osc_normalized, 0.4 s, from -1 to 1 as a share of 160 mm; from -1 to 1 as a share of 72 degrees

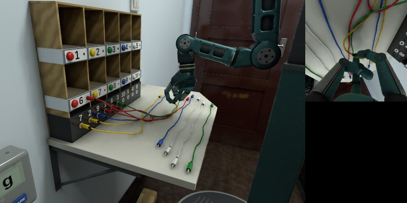R 296 68 57, 43 -14 -89, 85 -26 45, 19, tips 0 29 106, 10 6 150, -10 6 150. Base. Camera -150 751 353, 60 -72 -35, -76 -65 4

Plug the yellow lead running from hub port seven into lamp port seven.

[-0.058, 0.535, 0.220, 0.197, -0.061, 0.429, 0.75, 0.000, 0.000, 0.000, 0.000, 0.000, 0.000, 0.000, 0.000, 0.000, 0.000, 0.000, 0.000]
